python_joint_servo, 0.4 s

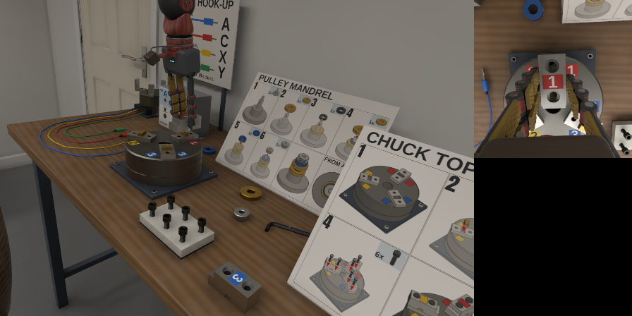R joints 26 13 30 91 1 37 -4, 574 -265 151, 13 -6 -99, -39 -92 0, 35. Torso joints 253. Camera -149 -656 408, 87 28 -41, 35 -93 11
arm.servo_j([0.460, 0.223, 0.532, 1.584, 0.017, 0.652, -0.075])
arm.gripper.move(0.035)
torso.move(0.253)

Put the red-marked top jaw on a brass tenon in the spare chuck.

arm.servo_j([0.457, 0.219, 0.538, 1.594, 0.017, 0.641, -0.072])
arm.gripper.move(0.000)
